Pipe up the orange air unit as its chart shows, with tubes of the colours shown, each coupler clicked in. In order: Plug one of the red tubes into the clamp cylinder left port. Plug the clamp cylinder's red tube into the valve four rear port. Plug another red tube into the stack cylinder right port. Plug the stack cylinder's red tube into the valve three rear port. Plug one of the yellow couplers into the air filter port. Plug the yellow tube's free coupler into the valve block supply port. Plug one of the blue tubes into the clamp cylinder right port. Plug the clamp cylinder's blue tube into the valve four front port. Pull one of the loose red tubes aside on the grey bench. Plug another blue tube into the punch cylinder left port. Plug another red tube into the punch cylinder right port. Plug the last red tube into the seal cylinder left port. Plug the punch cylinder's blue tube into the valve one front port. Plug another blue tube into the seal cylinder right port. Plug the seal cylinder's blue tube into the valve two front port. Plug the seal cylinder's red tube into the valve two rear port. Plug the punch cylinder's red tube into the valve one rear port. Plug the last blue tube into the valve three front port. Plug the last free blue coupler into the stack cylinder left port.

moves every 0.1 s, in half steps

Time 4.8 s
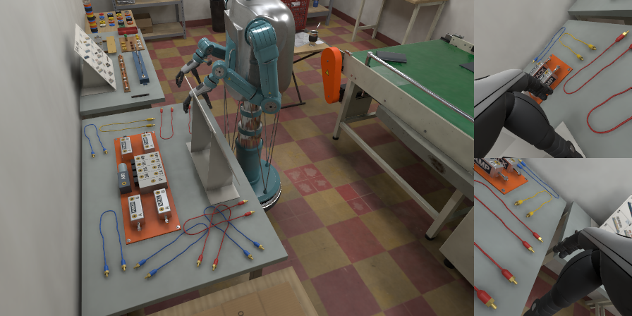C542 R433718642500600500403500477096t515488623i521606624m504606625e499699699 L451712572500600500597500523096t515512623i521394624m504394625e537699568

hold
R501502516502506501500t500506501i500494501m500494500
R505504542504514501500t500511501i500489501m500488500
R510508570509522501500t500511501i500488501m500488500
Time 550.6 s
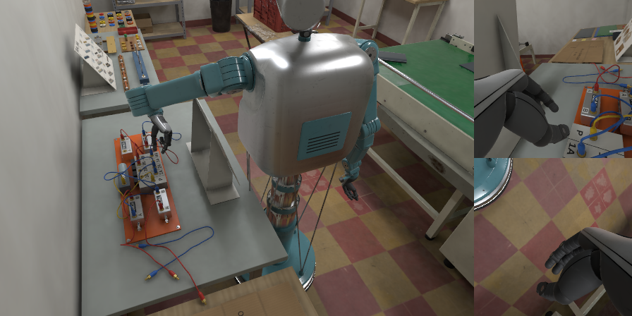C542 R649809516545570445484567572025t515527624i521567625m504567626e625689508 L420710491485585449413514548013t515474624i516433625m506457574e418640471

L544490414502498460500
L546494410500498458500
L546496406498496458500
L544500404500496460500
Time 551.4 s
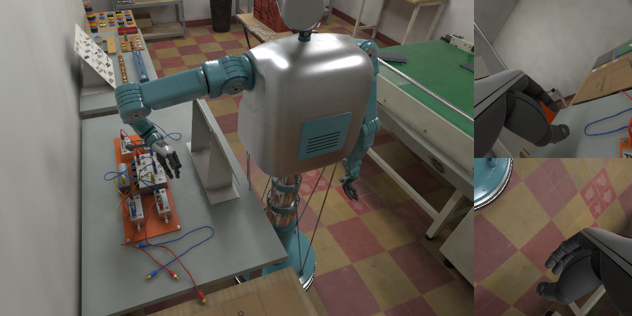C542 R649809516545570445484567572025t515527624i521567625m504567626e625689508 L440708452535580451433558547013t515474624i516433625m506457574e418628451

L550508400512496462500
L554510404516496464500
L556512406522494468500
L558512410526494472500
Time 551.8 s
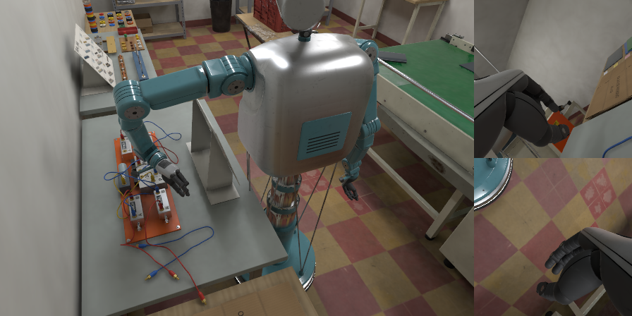C542 R649809516545570445484567572025t515527624i521567625m504567626e625689508 L452710432557573462448568552013t515474624i516433625m506457574e419625447

L560512414530494476500
L560512420534494482500
L560512424536496486500
L558510428538498490500
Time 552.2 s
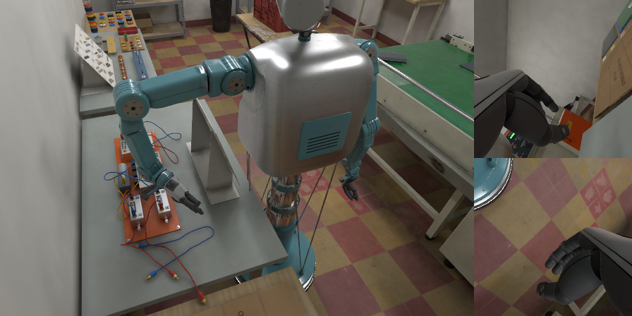C542 R649809516545570445484567572025t515527624i521567625m504567626e625689508 L465713415568571481455561565013t515474624i516433625m506457574e420623444

L554508430538500492500
L548506434538502496500
L544508438540506500500
L538506442538510502500
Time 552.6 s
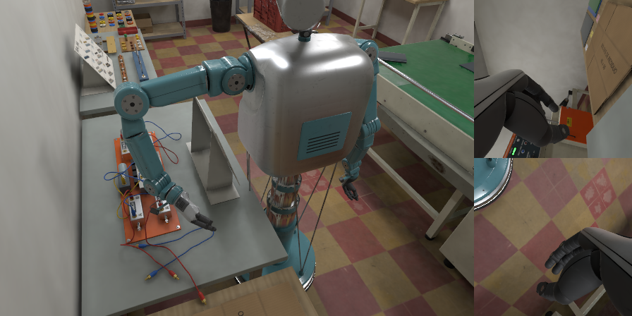C542 R649809516545570445484567572025t515527624i521567625m504567626e625689508 L476715402571571500458542581013t515474624i516433625m506457574e421622442

L534506442536514504500
L526504444536518506500
L520504446534520508500
L516504450530522508500
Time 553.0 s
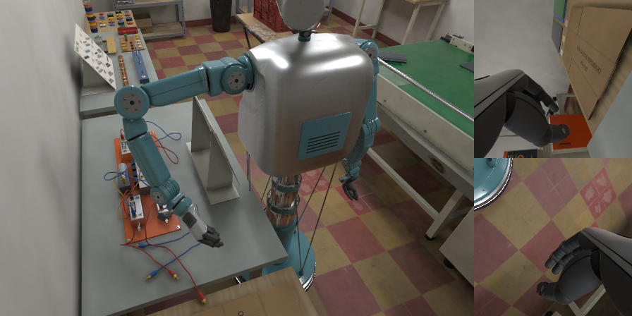C542 R649809516545570445484567572025t515527624i521567625m504567626e625689508 L482716390569572510467518593013t515474624i516433625m506457574e421623441

L512506452528526508500
L506506452526528508500
L502508456526528508500
L500508462520528508500
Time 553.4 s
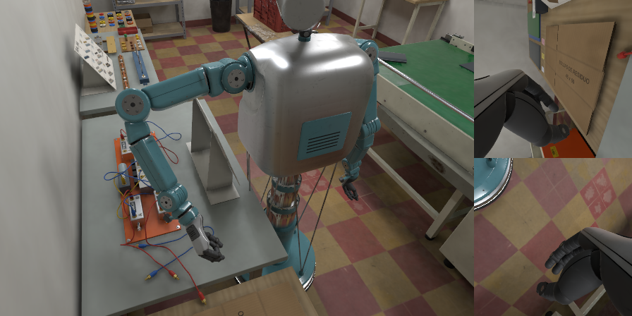C542 R649809516545570445484567572025t515527624i521567625m504567626e625689508 L484717381567573512485497599013t515474624i516433625m506457574e422626439

L498508468516526508500
L498510472516524506500
Re500500498 L496512470516526506500e514506476
L496514468516528506500e514506474
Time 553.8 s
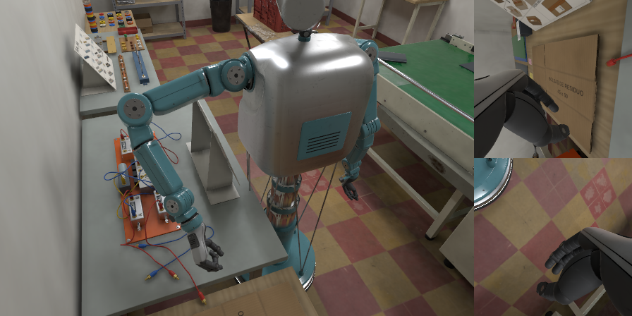C542 R649809516545570445484567572025t515527624i521567625m504567626e625689508 L483720375565575509504485599013t515474624i516433625m506457574e424629436

L494518466516532508500
L494522468516534510500
L494526474518534510500
L492528474516534512500
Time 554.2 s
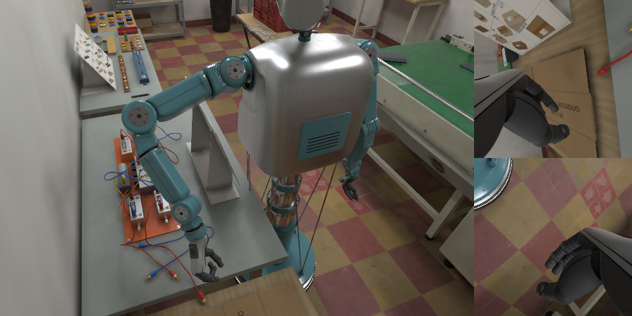C542 R649809516545570445484567572025t515527624i521567625m504567626e625689508 L482724368562578503528474592013t515474624i516433625m506457574e428632431

L490534478514534514500
L490538482512534516500
L488540484510534518500
L486544486510532520500
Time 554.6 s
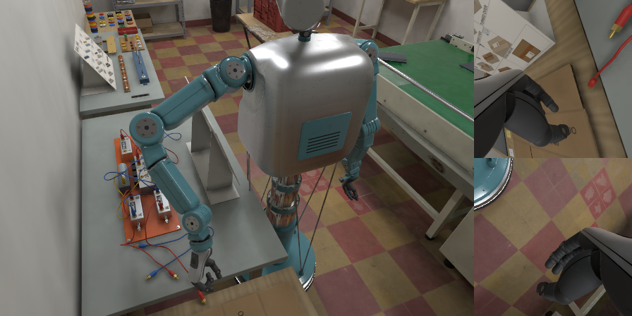C542 R649809516545570445484567572025t515527624i521567625m504567626e625689508 L479732364553585496553470579013t515474624i516433625m506457574e433639426

L484546490508530524500
L482544494504528528500
L478542496502524532500
L476538496500520532500
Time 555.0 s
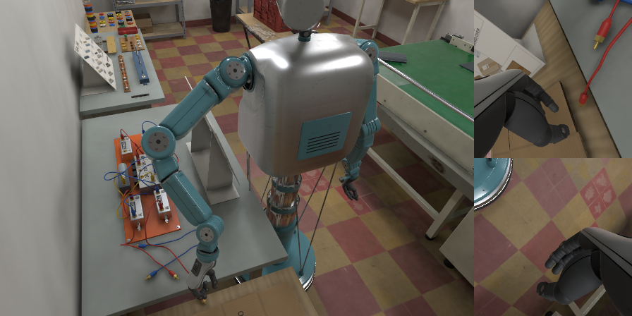C542 R649809516545570445484567572025t515527624i521567625m504567626e625689508 L474742362535593491573479565013t515474624i516433625m506457574e441647422

L480530496498516528500
L486522498498510522500
L492512498498504512500
hold
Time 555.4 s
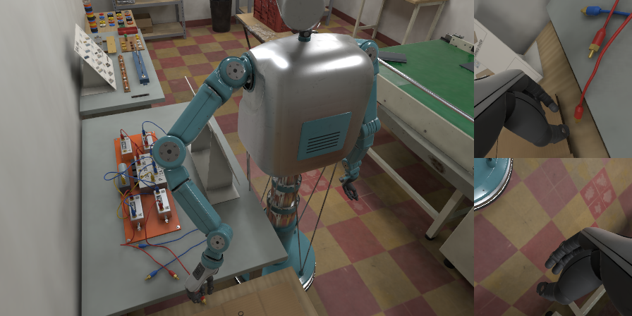C542 R649809516545570445484567572025t515527624i521567625m504567626e625689508 L471747361519597487580492559013t515474624i516433625m506457574e447652419

hold
hold
hold
L496516506
L492534512500498500500
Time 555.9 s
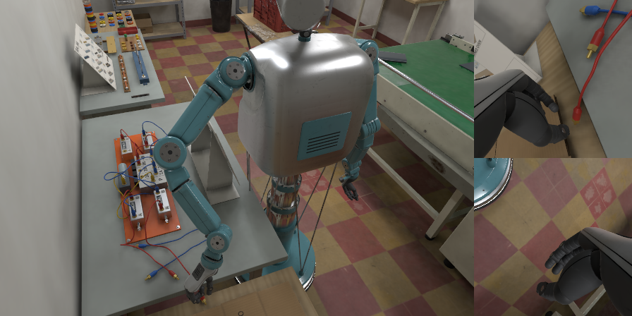C542 R649809516545570445484567572025t515527624i521567625m504567626e625689508 L470749362519597487580492560013t515474624i516433625m506457574e448652420

L490538512
L492530508
L494522508
L496514506
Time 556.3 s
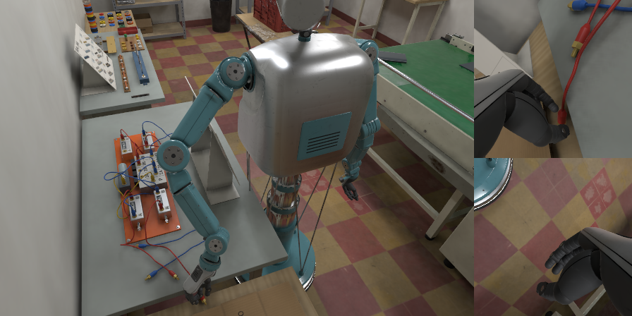C542 R649809516545570445484567572025t515527624i521567625m504567626e625689508 L468755364519597487579492560013t515474624i516433625m506457574e449656421

L498508502
hold
hold
Lt500498500i499502500
Lt500496500i500504500
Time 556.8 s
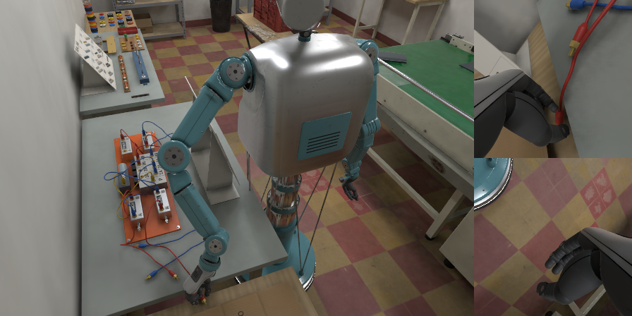C542 R649809516545570445484567572025t515527624i521567625m504567626e625689508 L468755364519597487579492560012t515473624i515434625m506457574e450656421

L500500502i500504500
Lt500496500i500505500
Lt500497500i500504500
Lt500497500i500505500
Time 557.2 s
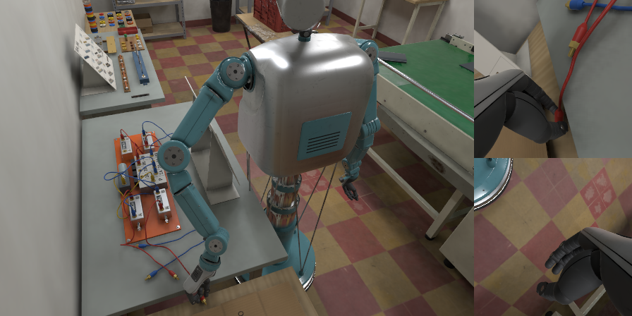C542 R649809516545570445484567572025t515527624i521567625m504567626e625689508 L468755364519597487579492560005t515468624i515439625m506457574e449656421

Lt500497500i501505500
Lt500496500i501505500
Lt500497499i500503499
Lt501492497i501508496m500500498
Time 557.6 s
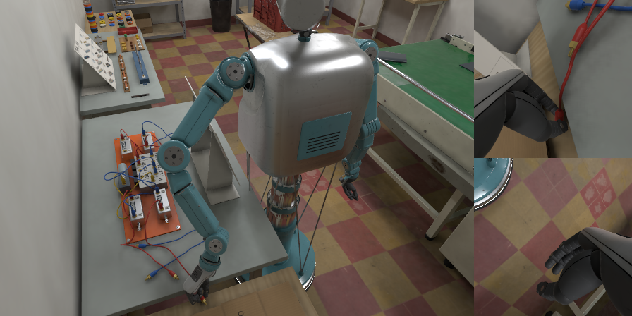C542 R649809516545570445484567572025t515527624i521567625m504567626e625689508 L468755364519597487579492560003t515467624i516442626m506457574e449656421

Lt501486495i502514494m500500497
Lt501485495m500500497
Lm500500497
Lm500500497
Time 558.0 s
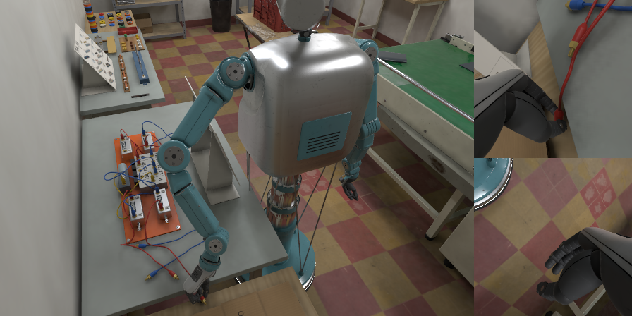C542 R649809516545570445484567572025t515527624i521567625m504567626e625689508 L468755364519597487579492560001t515466624i516443625m506456570e449656421

Lm500500497
Lt502486496m500500497
hold
L500502500m500500497
L500500500
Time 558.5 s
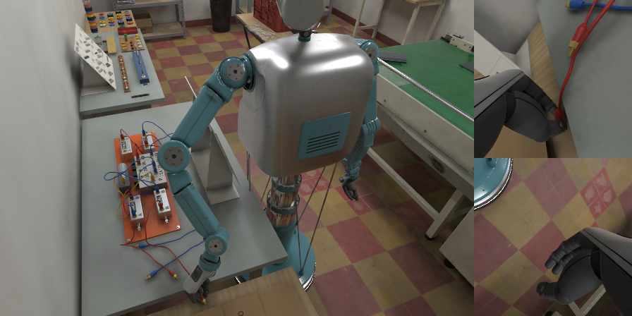C542 R649809516545570445484567572025t515527624i521567625m504567626e625689508 L468756364519597487579492560001t515466624i516442625m507456566e449656421

L500494500m500500497
L500486500
L498468502
L498450504m500499499
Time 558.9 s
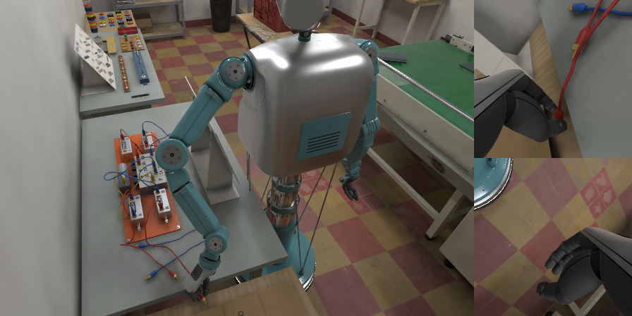C542 R649809516545570445484567572025t515527624i521567625m504567626e625689508 L468752364519597487579492560001t515466624i516442625m507456564e447654421

L496432508
L496424514
L494430520
L492444520
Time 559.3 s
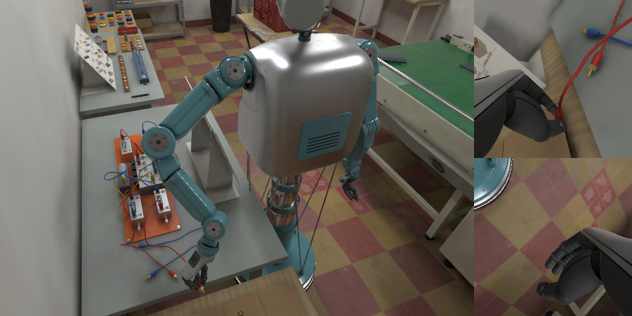C542 R649809516545570445484567572025t515527624i521567625m504567626e625689508 L467738367519597487579492560002t515466624i516442625m507455563e439645423

L494468514
hold
hold
hold
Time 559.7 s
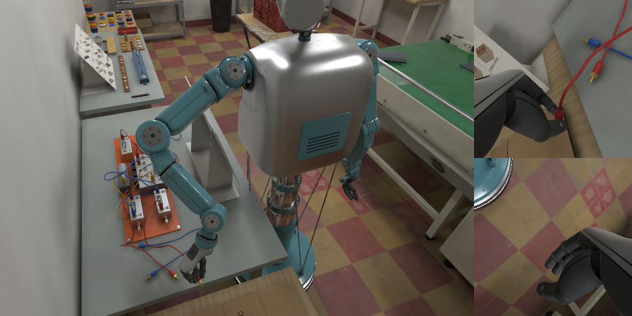C542 R649809516545570445484567572025t515527624i521567625m504567626e625689508 L466734369519597487579492560002t515466624i516442625m507455563e437642424

hold
hold
L490484508494498494500
L478464518486494488500
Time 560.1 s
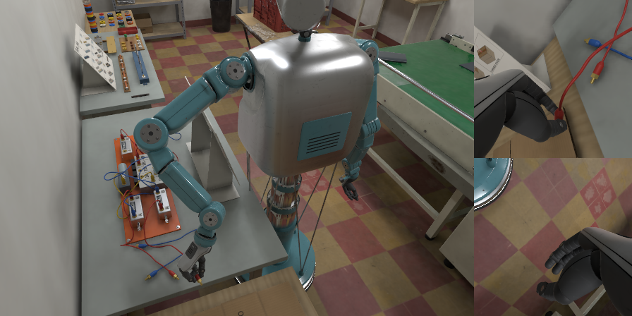C542 R649809516545570445484567572025t515527624i521567625m504567626e625689508 L465731369522596485579492561002t515466624i516442625m507455563e435641425

L462442530480492482500
L450426540478488478500
L440418546482486480500
L434420546488486484500
